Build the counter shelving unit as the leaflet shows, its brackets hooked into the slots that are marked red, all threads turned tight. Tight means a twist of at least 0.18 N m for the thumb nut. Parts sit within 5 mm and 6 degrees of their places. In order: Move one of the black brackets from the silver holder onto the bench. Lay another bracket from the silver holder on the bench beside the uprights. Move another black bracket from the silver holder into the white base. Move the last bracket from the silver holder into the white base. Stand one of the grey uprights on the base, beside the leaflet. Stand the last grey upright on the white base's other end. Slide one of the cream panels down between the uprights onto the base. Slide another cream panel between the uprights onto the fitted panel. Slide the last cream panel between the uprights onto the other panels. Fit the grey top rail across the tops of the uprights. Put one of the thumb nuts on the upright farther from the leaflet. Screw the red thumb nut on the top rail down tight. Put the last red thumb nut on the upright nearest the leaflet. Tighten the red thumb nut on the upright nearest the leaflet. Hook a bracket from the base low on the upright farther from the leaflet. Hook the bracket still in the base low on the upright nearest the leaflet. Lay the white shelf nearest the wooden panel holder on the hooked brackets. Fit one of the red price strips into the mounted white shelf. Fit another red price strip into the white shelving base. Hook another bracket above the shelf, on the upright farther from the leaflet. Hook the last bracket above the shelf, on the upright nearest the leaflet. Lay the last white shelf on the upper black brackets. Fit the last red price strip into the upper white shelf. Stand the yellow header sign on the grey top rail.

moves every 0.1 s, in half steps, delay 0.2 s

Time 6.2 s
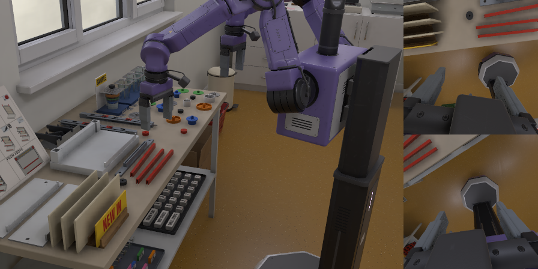C525 R530611626500600500554500584094e596546678 L472631555500600500555500584094e545536567

hold
R500496500 L500496500
R500486500e500486500 L500486500e500486500
R500470500e500470500 L500470500e500470500
R500454500e500454500 L500454500e500454500
R502442500e502448500 L502442500e504448500
R502440500e502446498 L502440500e504446500
R500440500e502446500 L502440500e504448500
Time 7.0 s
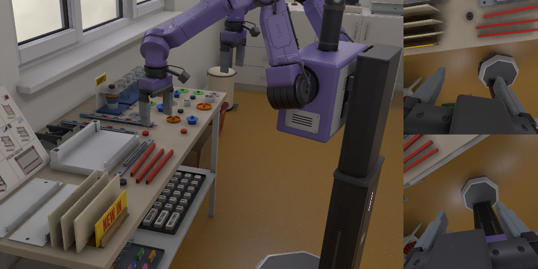C525 R530607626500600500554500584094e596542678 L471626555500600500555500584094e545532567

R500444500e500448500 L500444500e502448500
R500448500e500448500 L500448500e500448500
R500450500e500448500 L500450500e498448500
R500448500e500448500 L500448500e498448500
R500448500e500448500 L500448500e500448500
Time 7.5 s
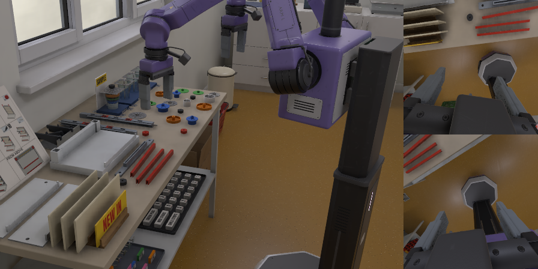C525 R531594626500600500554500584094e596531678 L472613555500600500555500584094e546521567

R500450500e500448500 L500450500e500448500
R500450500e500448500 L500450500e500448500
R500452500e500450500 L500452500e498448500
R500460500e498452502 L500460500e494450500
R500474500e498464502 L500474500e494464500
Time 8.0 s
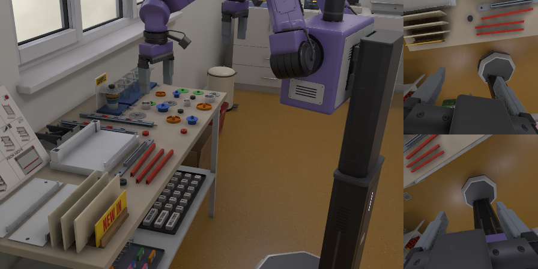C525 R530583626500600500554500584094e596519678 L472602555500600500555500584094e546509567

hold
hold
hold
hold
hold
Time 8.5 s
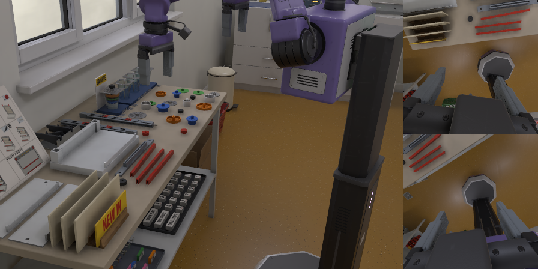C525 R530578626500600500554500584094e596512678 L472597555500600500555500584094e545502567

R502498500
B504500506
B512500517
B521501531
B529501543
R490502500 L492504500 B536502552
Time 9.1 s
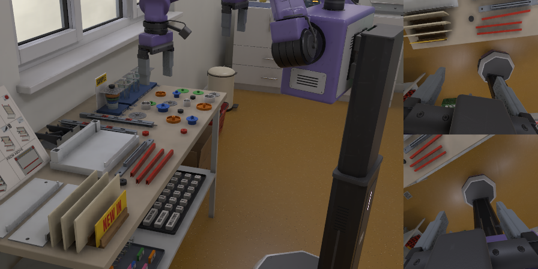C525 R529577626500600500553500585094e593512679 L472596553500600500553500585094e543502566

L496502498 B542502560
B546503568
B550503573
B552504577
L499502498 B553504578
